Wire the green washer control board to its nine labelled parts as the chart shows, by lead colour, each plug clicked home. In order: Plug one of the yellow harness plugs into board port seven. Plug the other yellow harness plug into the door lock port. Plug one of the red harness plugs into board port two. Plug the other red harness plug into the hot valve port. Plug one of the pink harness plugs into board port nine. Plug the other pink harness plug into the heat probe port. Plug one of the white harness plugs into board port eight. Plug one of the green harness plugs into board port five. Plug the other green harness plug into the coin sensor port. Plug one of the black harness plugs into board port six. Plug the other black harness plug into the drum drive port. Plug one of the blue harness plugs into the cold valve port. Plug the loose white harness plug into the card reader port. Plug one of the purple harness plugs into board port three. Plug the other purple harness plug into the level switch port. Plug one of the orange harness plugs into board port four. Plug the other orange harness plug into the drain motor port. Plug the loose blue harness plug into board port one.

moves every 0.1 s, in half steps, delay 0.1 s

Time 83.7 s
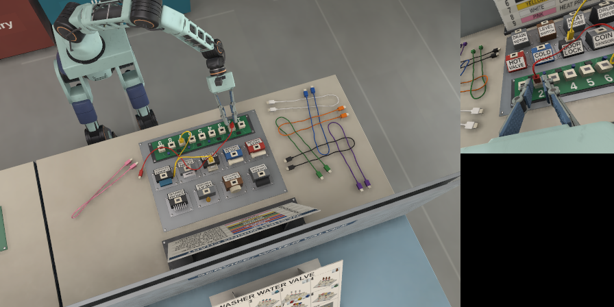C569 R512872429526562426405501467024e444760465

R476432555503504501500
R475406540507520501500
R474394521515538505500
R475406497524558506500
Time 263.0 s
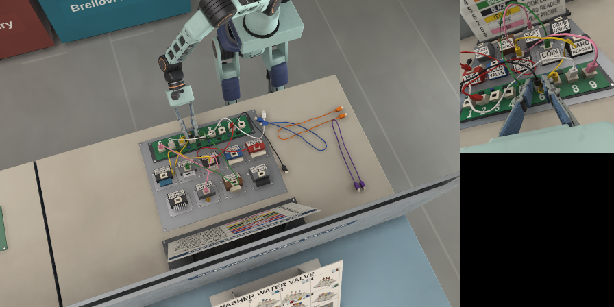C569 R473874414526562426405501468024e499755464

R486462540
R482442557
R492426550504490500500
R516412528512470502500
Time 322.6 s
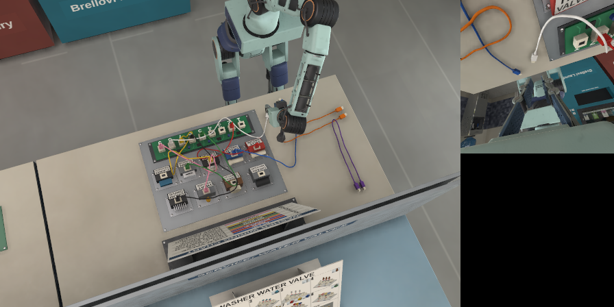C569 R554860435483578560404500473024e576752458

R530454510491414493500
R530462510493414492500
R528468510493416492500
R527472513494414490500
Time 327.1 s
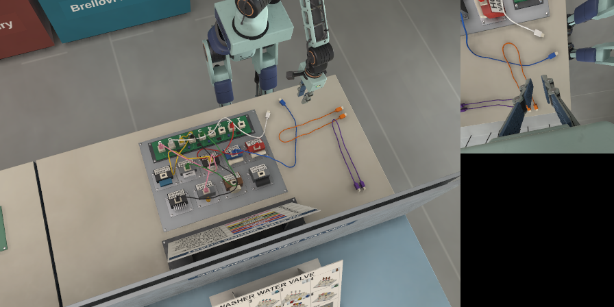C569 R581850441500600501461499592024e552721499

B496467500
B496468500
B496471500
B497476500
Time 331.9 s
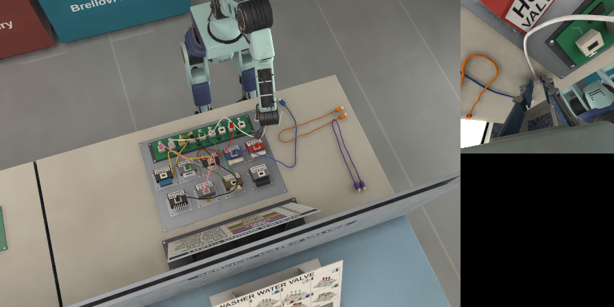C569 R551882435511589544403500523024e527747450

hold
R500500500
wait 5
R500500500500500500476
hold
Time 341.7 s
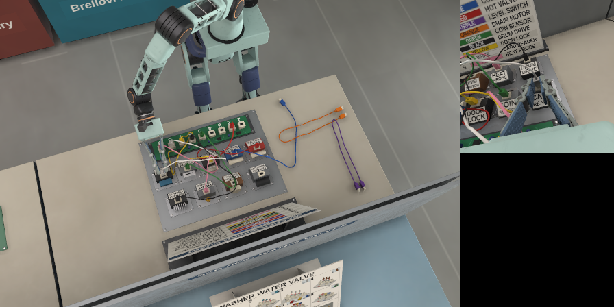C569 R446870375528546416405500469015e466760450

hold
R501504502502500499500
R500506500
R503508501
hold
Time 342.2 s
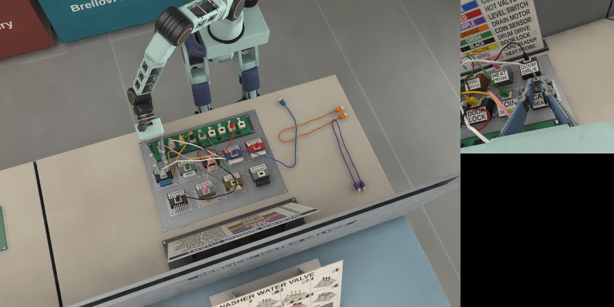C569 R447870375528546416405501469015e466760450

R501508504
hold
R499508503
hold
R498508501
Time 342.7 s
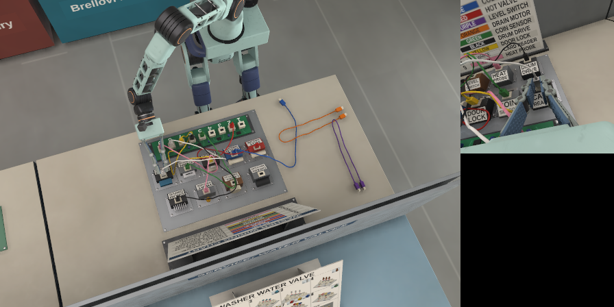C569 R447870375528546416405501469015e466760450

R497508499
R499508498
hold
R501508497
R502508499
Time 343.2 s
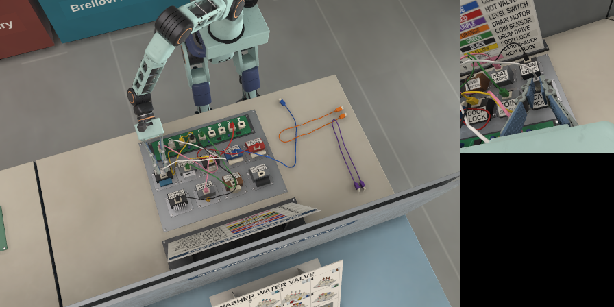C569 R447870375528546416405501469015e466760450

R503508501
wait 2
R500508500
R500512500
R500514500
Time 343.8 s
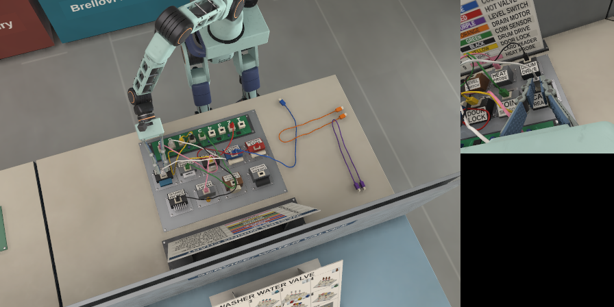C569 R447870375528546416405501469015e466760450

R500518500
R500520500
R500524500
R500526500
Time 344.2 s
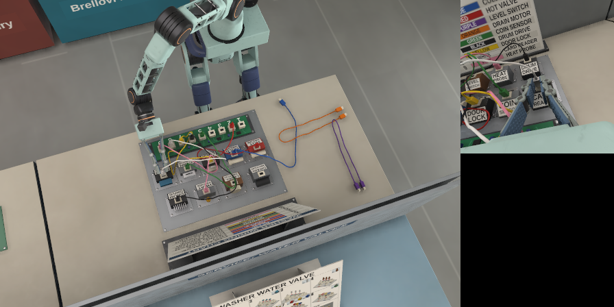C569 R447870375528545415405501469015e465761450

R500530500
R499504496500500500500
hold
hold
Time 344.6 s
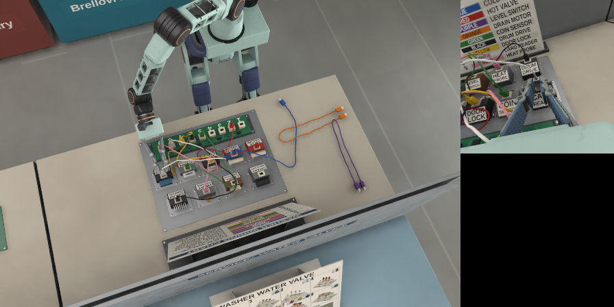C569 R447870375528544415405500469015e465761450

hold
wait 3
R499502498
R497502497
R494502496
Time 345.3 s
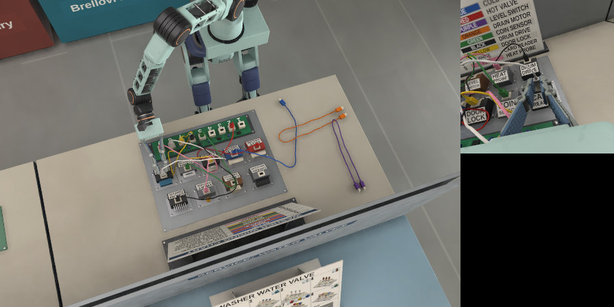C569 R446870375528544415405501469015e465761450

R495502498
hold
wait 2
R497498499
R498498501503502501500
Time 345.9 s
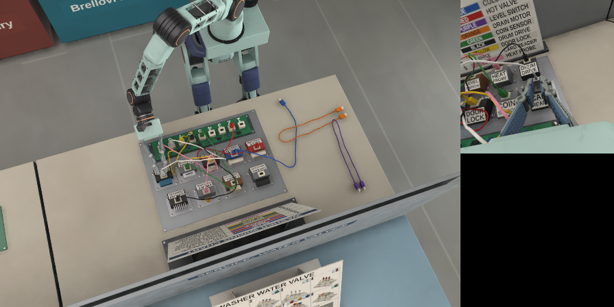C569 R446870375529544415405501468015e465761450

hold
R501502502502502499500
R503504501
R503506501
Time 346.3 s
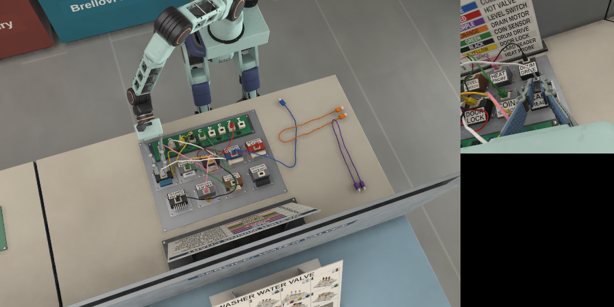C569 R446870375527545415405501470015e465760450

R505506502
hold
R503506503
R501506504
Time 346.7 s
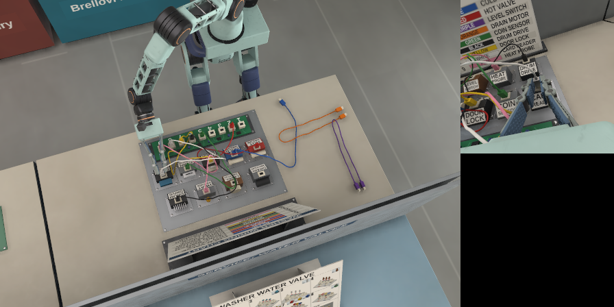C569 R446870375527545415404501470015e465760450

R501506502
R498506501
hold
R499506498
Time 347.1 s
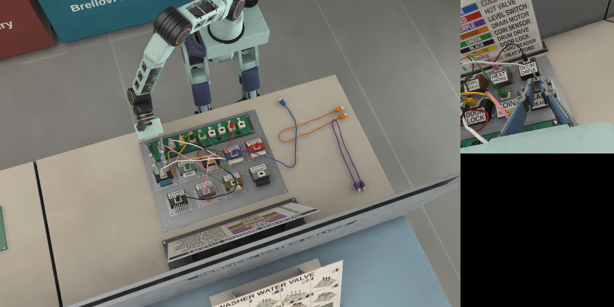C569 R446870375527545415405501470015e465761450

R501506497
R503506497
R504506499
hold
R504506500
hold
R503506501
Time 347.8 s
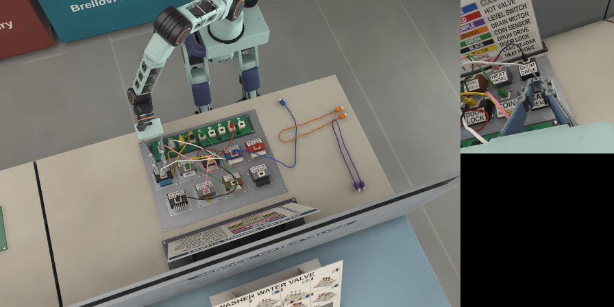C569 R446870375527545415405501470015e465760450

R502508499
R502510499
R502514499
R502518499
R502520499
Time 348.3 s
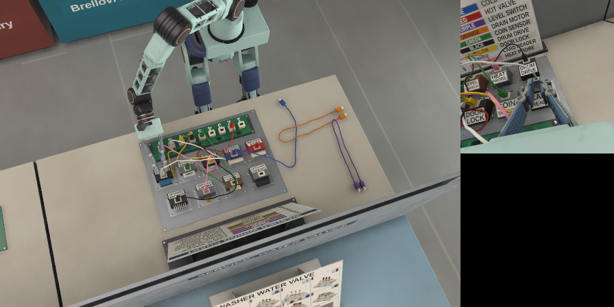C569 R446870375527544414405501470015e465761450

R502524499
R502526499
R502528499
R499504496502500499500
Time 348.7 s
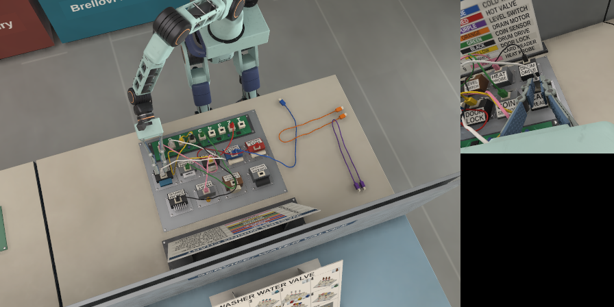C569 R446870375527543414405500470015e464762450

R501504497504500500500
hold
R502504499
hold
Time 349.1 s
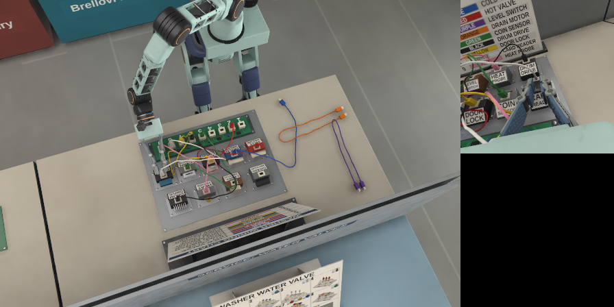C569 R446870375527544414405501470015e465761450

hold
R503504501504500499500
hold
R500504500
R497504499
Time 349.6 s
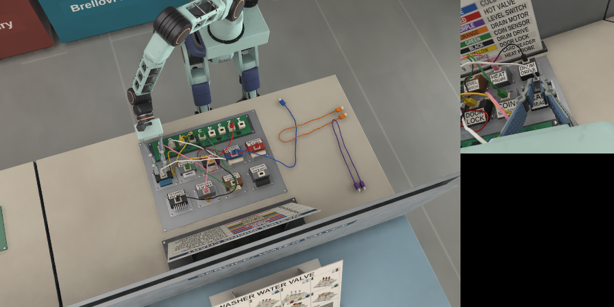C569 R446870375527545415405501470015e465760450

hold
R497504499
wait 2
R500504500
R503504501
R503506501
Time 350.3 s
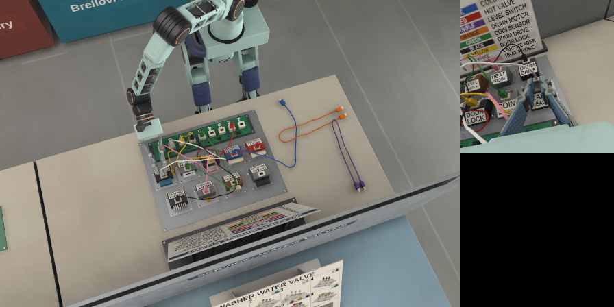C569 R445870375528545415405502470015e465761450

R503510501
R503512501
R503514501
R503518501
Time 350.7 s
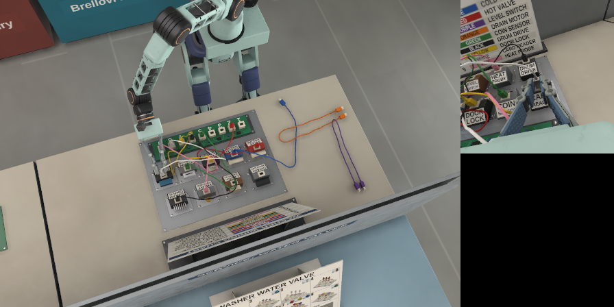C569 R446870375527544414405501470015e465761450

R503520501
R503524501
R503526501
R503530501
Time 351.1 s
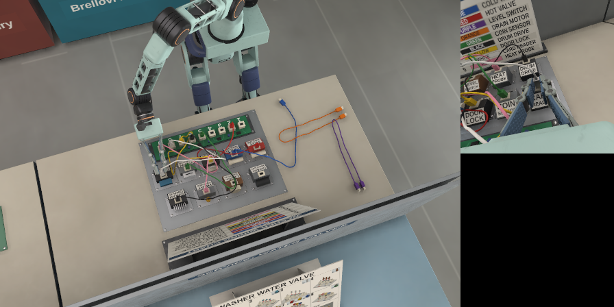C569 R446870375527543414405501470015e464762450

R503532501
R503534501
R499504496500500500500
hold
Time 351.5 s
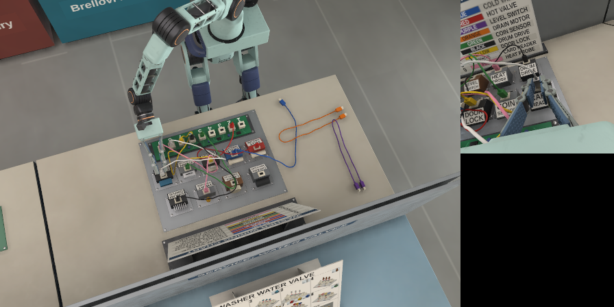C569 R446870375527542413405500470015e463762450

hold
hold
hold
hold
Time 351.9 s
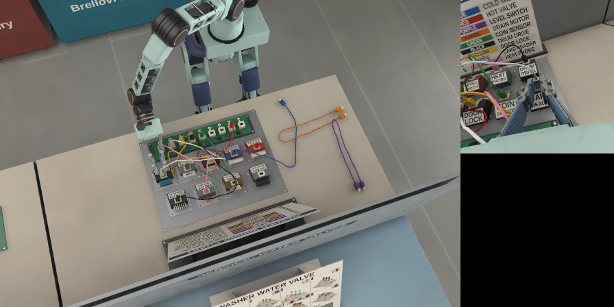C569 R445870375527542413405500470015e463762450

hold
R501508497
R501514497
R501518497
R501520497
R501522497
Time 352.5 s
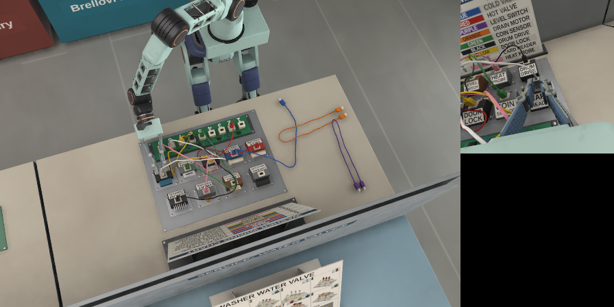C569 R445870375527540413405500470015e463763450

hold
R501524497504500499500
R499524498499500498500
R500526500497500499500
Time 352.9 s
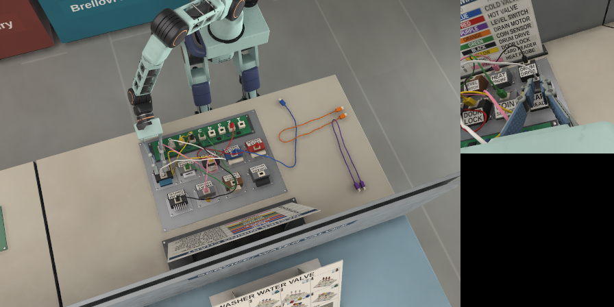C569 R445870375528539412405500470015e462764450

R500524500497500499500
hold
R501524497504502499500
R500522496507502501500
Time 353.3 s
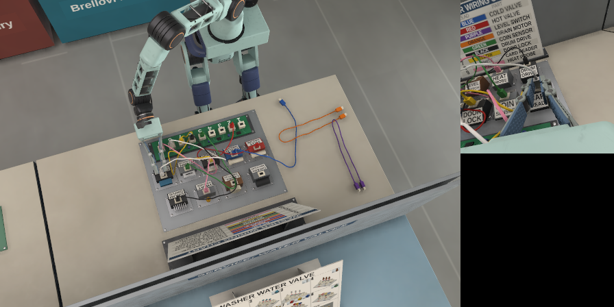C569 R445870375529534410405500469015e459767450

R500522496512500502500
R502522495514500503500
R502524495514500503500
R502524495514500503500
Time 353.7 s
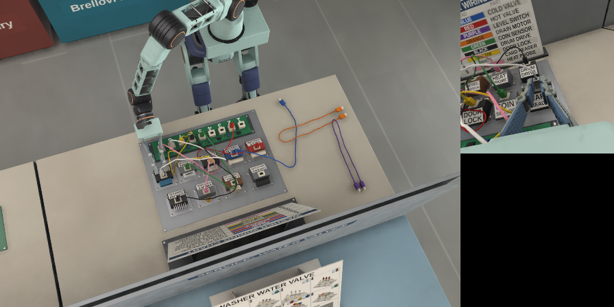C569 R445870375528537411405500470015e461765450

R502524495516500502500
R502526495516502502500
R502526495515502505500
R502526495512500504500
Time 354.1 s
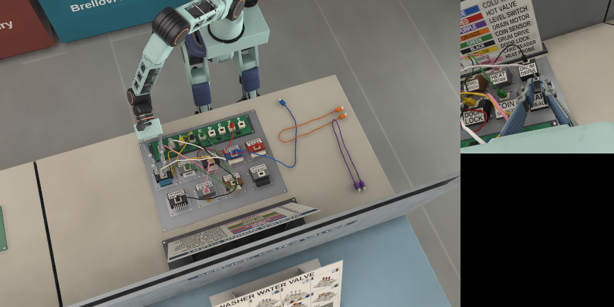C569 R445870375527543414405500470015e464762450

hold
R501528497506500500500
R500528500502500499500
R500528500499500498500
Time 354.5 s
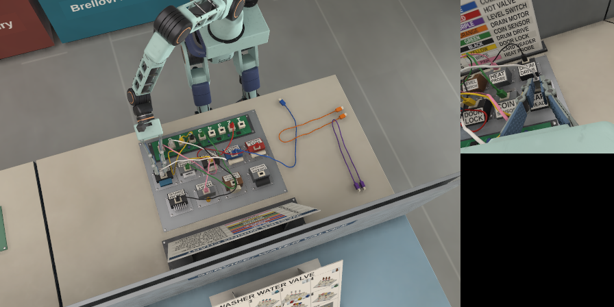C569 R445870374527545415405500470015e465761450

R500526500499502496500
R500526500501502497500
R501524497
hold
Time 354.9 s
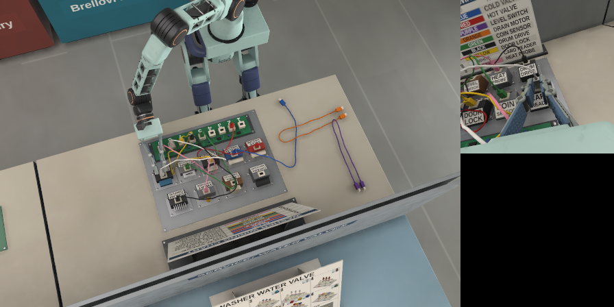C569 R445870375528540413405500470015e462763450

R501524497505500502500
hold
hold
R501522497
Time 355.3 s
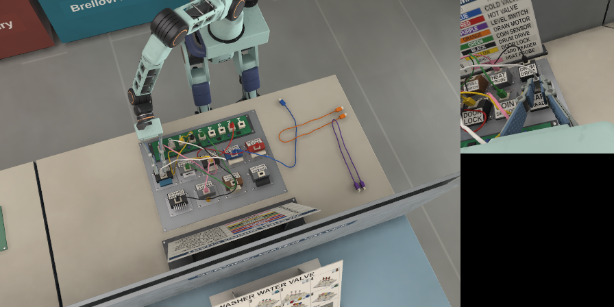C569 R445870375527540412405500470015e462763450

R501516497
R501510497506500500500
R501506497
R501504497
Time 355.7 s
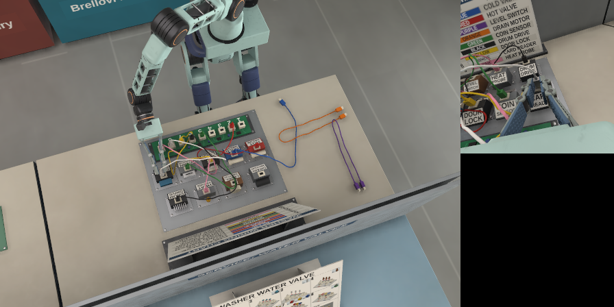C569 R445870375528541413405500470015e463763451

hold
R502502499
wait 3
R500498500
R502496499
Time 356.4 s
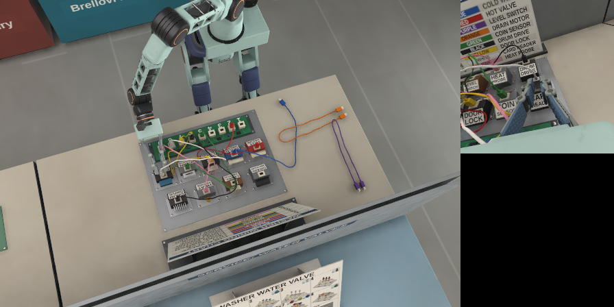C569 R445870375527542413405500470015e463762451

R503496501504500500500
R505498502507498501500
R503500503
R500500500502500499500
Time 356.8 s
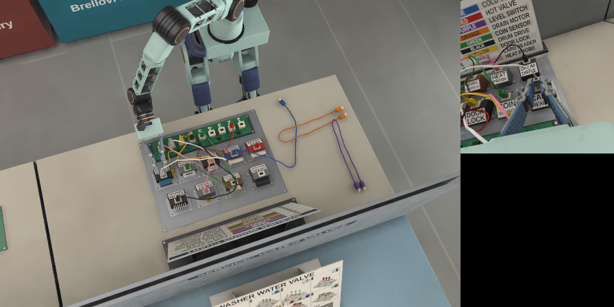C569 R446869375528545415405501469015e464760451

hold
R500500500
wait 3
R501502497
R501504497
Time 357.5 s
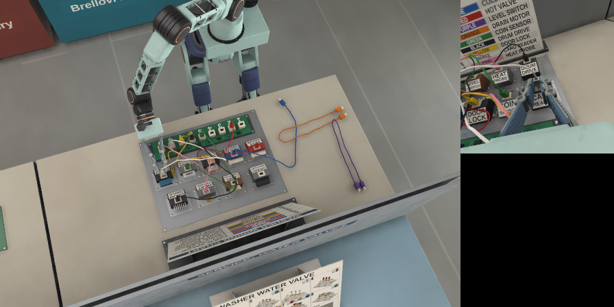C569 R446869375528545415405501469015e465760451

R501504497
hold
R500502500
R501504497
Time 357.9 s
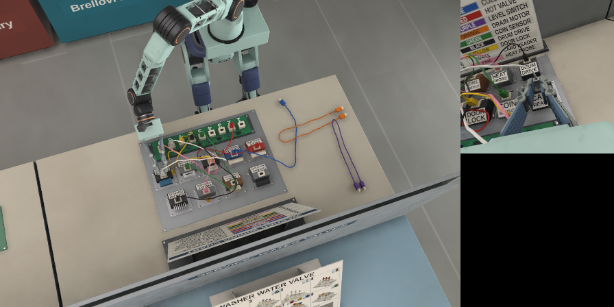C569 R446870375528545415405501469015e465760451

R502504499
hold
R501502502
hold
R498504501
R497504499
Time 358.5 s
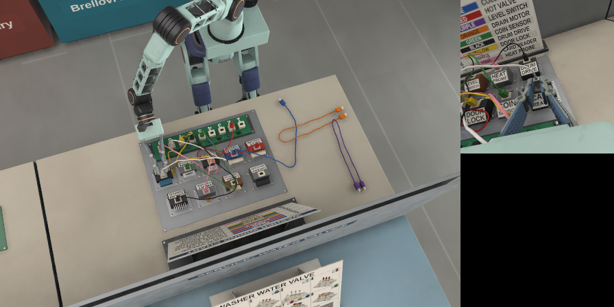C569 R446870375528545415405501469015e464760451

R499504498
R501504497
R502504499
hold
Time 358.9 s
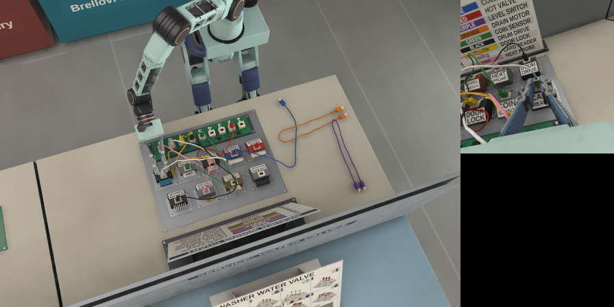C569 R446870375528545415405501469015e464761451

R500506500
R500508500
hold
R500508500
hold
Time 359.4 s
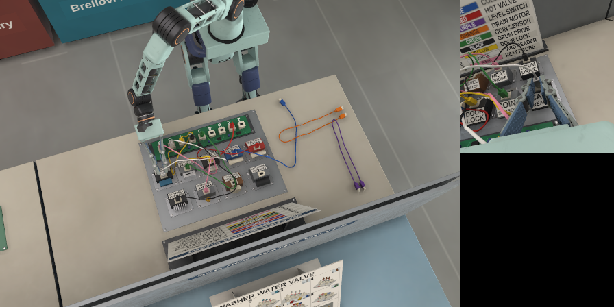C569 R446870375528545415405501469015e464761451

hold
hold
R500508500
R500510500
R500514500
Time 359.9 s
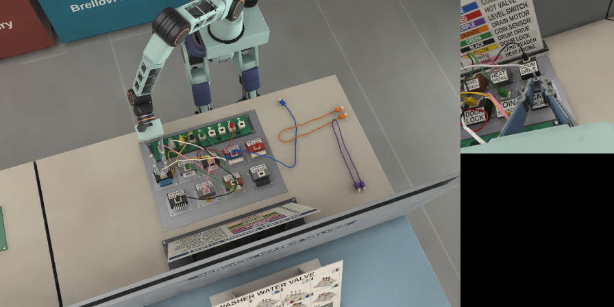C569 R446871375528544415405501469015e464761450

R500516500
R500518500
R500520500
R502522499
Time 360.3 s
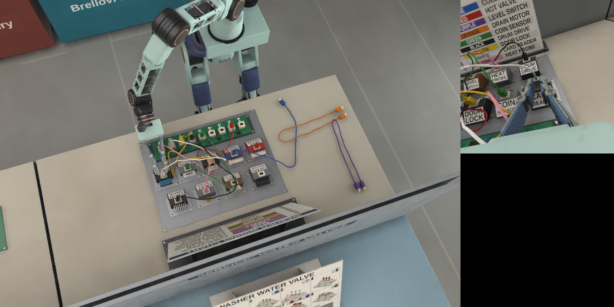C569 R446871375528544414405501469015e463762450

R502520499
R500520500
R500524500
R500526500
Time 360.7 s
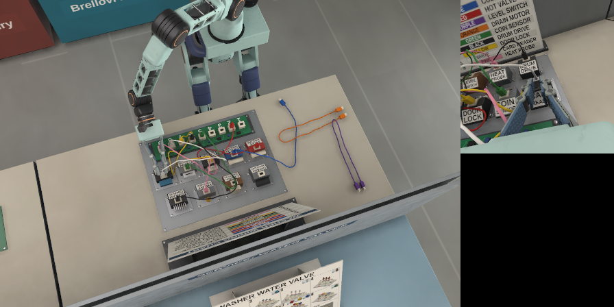C569 R446872375528543414405501469015e463763450

R502530499
R502534499
R502538499
R499504496502500499500
